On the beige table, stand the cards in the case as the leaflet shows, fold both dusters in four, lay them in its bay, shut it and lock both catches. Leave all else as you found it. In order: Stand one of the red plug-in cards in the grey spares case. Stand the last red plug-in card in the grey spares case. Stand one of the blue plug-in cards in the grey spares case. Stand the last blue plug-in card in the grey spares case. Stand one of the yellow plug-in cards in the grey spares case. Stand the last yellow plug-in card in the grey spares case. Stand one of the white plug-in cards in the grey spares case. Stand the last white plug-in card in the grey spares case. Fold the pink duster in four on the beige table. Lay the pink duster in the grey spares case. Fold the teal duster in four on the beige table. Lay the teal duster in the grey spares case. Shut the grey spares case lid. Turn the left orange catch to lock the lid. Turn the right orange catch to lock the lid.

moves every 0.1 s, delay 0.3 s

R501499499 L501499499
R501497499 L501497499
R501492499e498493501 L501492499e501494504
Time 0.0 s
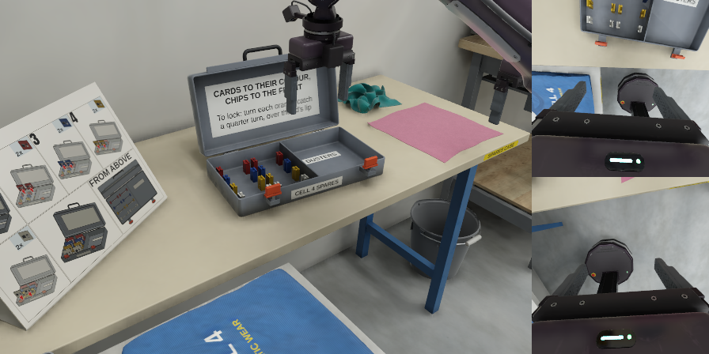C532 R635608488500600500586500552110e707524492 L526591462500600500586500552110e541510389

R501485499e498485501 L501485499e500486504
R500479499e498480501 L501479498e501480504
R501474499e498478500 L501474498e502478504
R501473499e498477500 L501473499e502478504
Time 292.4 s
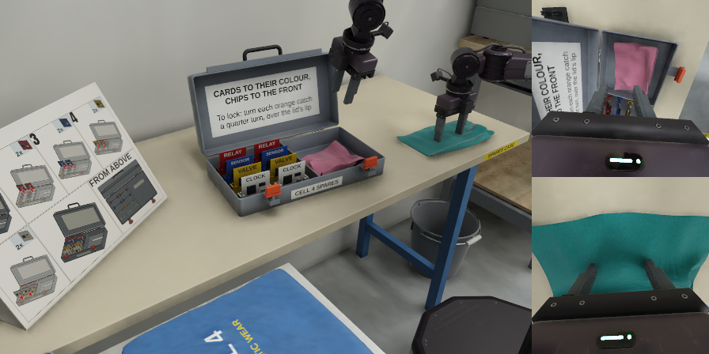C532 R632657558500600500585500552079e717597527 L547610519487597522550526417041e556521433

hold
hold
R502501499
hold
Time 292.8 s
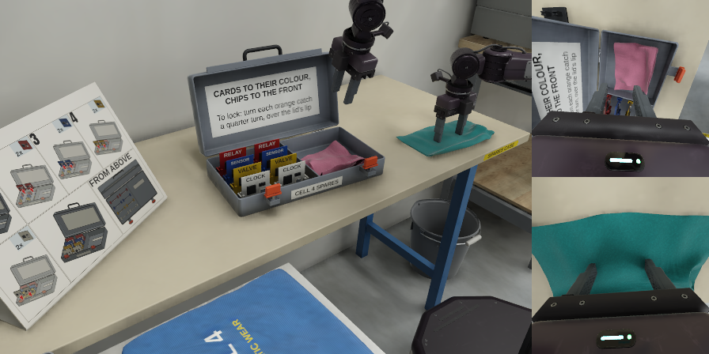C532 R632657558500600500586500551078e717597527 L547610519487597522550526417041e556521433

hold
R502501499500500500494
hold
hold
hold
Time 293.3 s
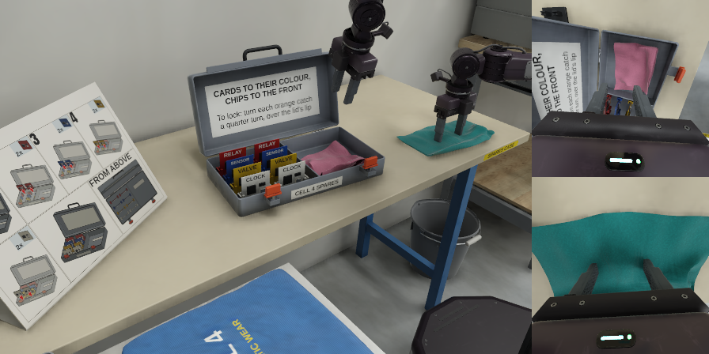C532 R632657558500600500586500551068e718597527 L547610519487597522550526417041e556521433

R502501498500500500494
hold
hold
hold
R503501499500500500494
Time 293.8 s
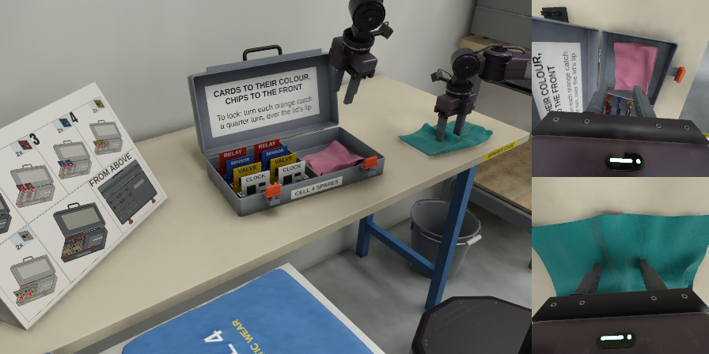C532 R632657558500600500586500551062e718597527 L547610519487597522550526417041e556521433

R503501498
hold
hold
hold
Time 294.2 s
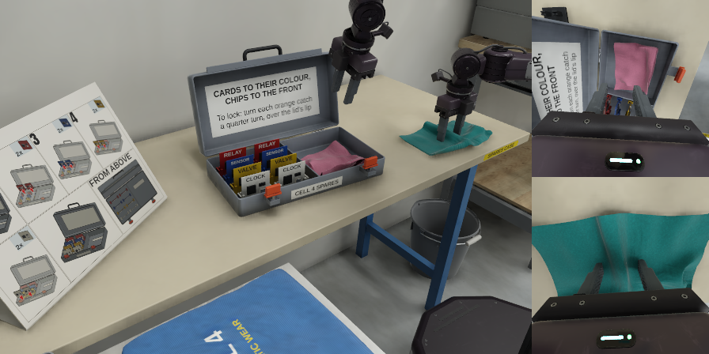C532 R633657557500600500586500551056e718597527 L547610519487597522550526417041e556521433

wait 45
R502501499499500500494
R502501498
hold
R503501498500500500490
R503501499500500500493
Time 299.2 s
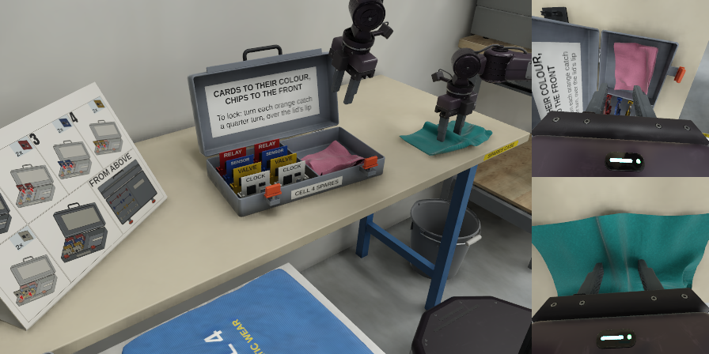C532 R633657557500600500586501551056e718597527 L547610519487597522550526417041e556521433

hold
R502501499
R502501498500500500494
hold
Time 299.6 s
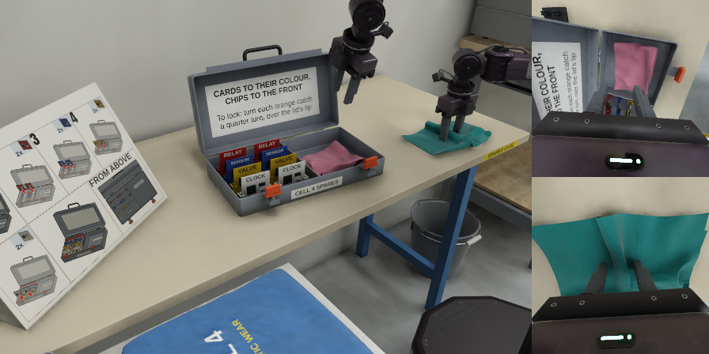C532 R633657557500600500586500551043e718597527 L547610519487597522550526417041e556521433

hold
hold
R502501498500500500494
hold
hold
